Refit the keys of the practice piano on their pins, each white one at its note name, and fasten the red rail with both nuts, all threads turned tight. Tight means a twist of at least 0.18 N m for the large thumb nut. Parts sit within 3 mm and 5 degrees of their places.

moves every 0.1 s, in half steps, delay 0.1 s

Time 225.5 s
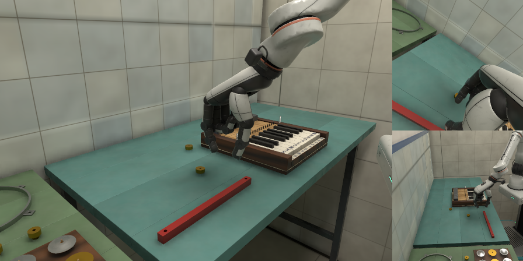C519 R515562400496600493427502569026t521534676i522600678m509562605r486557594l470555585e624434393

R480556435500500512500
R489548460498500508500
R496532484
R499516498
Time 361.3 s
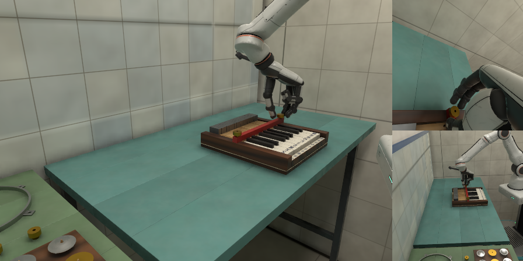C519 R575565496504600501596496527028t522540676i534589678m509589678r486557594l470556585e606445425

Rt500504500i500495500m500495500
Rt500504500i500495500m500499500
Rt500504500i500501500m500501500
Rt500502499i499498499m500498499
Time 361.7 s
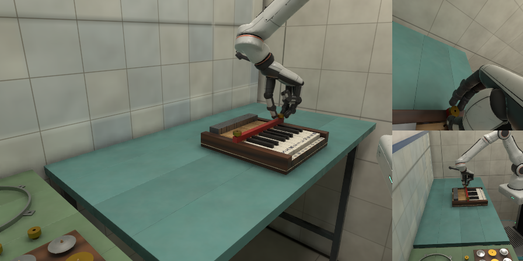C519 R575565496504600501596496527020t522544676i534585678m509585678r486557594l469556585e606445425

Rt501515496i498491497m500491497r500501497l501500498
Rt502526491i497484495m499485494r500500496l501501496
Rt503532487i497482493m499483492r500500496
R502502499500504500500t503532488r500500496l501501496
R502502499500512500500i497482494m500483493r500500496l501501497
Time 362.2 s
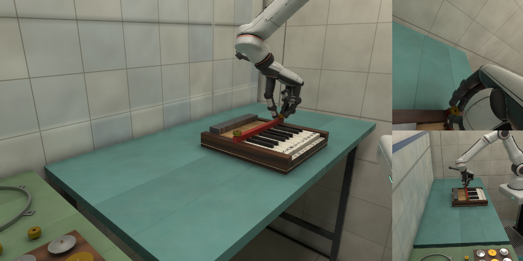C519 R575566496504600501596496527015t522547676i533584678m508584678r486557590l470556581e606445426

R502500499500518500500i497483494r500501496l501501497
R502500499500520500500r500501496l500501497
R500502500500520500500
R500502500500520500500m498483491r500501496l500501497
